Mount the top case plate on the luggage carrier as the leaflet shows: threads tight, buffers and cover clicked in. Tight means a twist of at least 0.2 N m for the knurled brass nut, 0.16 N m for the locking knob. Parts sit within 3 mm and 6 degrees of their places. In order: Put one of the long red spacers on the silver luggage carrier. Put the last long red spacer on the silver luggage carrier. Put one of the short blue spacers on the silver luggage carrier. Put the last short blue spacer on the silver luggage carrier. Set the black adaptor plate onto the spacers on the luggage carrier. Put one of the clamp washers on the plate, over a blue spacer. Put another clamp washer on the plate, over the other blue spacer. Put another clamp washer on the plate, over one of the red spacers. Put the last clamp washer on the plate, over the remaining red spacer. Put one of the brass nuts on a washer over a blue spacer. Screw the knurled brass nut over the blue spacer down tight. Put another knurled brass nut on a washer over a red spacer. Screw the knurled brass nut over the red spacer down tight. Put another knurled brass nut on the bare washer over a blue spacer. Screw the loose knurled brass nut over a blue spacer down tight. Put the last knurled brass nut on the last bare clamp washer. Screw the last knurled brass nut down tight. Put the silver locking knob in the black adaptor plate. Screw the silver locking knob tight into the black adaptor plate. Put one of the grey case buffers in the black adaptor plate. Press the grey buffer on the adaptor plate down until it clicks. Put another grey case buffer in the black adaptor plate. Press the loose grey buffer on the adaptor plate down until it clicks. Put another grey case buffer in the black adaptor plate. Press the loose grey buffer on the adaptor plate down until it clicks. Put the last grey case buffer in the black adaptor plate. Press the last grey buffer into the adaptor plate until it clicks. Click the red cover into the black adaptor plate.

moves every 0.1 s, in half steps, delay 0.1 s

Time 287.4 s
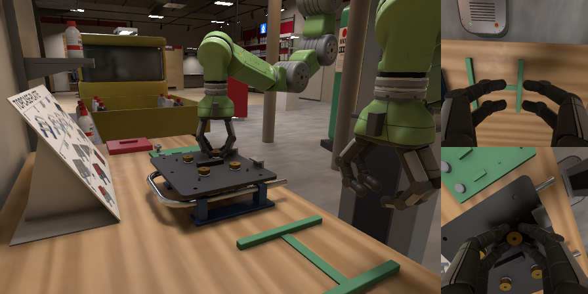C516 R499554430500600500598500520013t518485646i518514647m482515646r482486647e556506479 L561547347500600500547500412024t518520631i518480631m482480631r482520630e613511399

R502498502498384500500
R502500502498386500500
R500498502500386500500
R502498502500386502500
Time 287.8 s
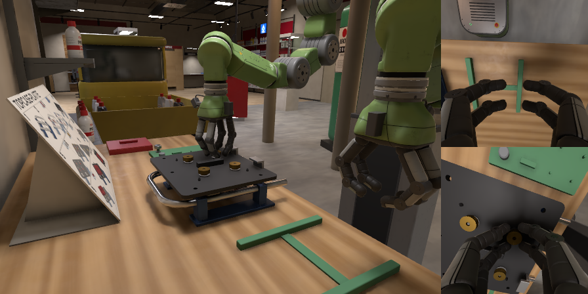C516 R498554430500600500560500580013t518485646i518514647m482515646r482486647e557504480 L561547347500600500547500412024t518520631i518480631m482480631r482520630e613511399

R502498500500386500500
R502500502500384500500
R502500502500386500500
R502500502498386500500
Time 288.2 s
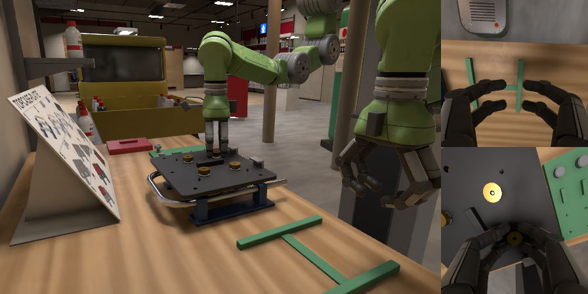C516 R499554430500600500471500596013t518485646i518514647m482515646r482486647e557500480 L561547347500600500547500412024t518520631i518480631m482480631r482520630e613511399

R500498502498392500500
R500498502500432500500
R502498502500474502500
hold
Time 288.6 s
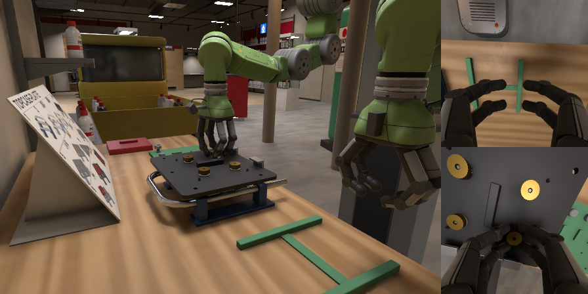C516 R498554430500600500428500569013t518485646i518514647m482515646r482486647e557498480 L561547347500600500547500412024t518520631i518480631m482480631r482520630e613511398

R502498502500500500500
hold
hold
R502500502500504500500t500502500i500497500m500497500r500503500
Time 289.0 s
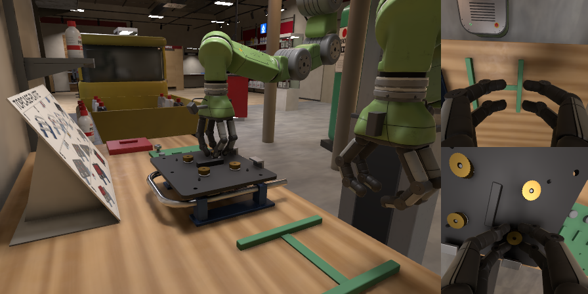C516 R499554430500600500428500569013t518485646i518514647m482515646r482486647e557497480 L561547347500600500547500412024t518520631i518480631m482480631r482520630e613511399

R502500502500506500500t500505500i500495500m500495500r500506500
R502498502500510500500i500495500
R502498500500520500500t500505500i500495500m500495500r500506500
R500498502500558500500t500505500i500495500m500495500r500506500
